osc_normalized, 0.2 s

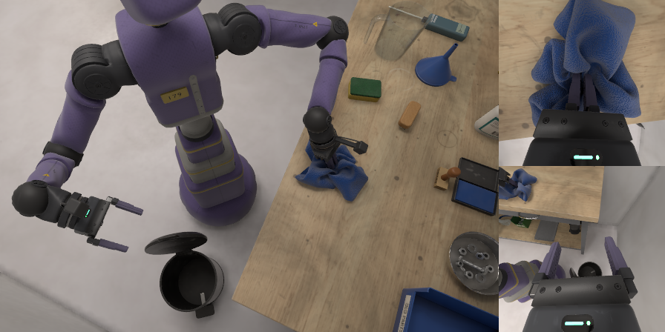R 362 -202 1110, 54 71 -45, 83 -54 13, 68. L 333 323 926, 40 27 -87, 54 -84 -1, 5. Camera 548 -6 1723, -34 12 -93, 36 93 -1

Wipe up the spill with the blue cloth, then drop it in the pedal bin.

[0.014, 0.000, -0.005, 0.003, 0.002, -0.001, -1.00, 0.088, 0.132, -0.002, 0.000, 0.000, 0.001, 0.88]
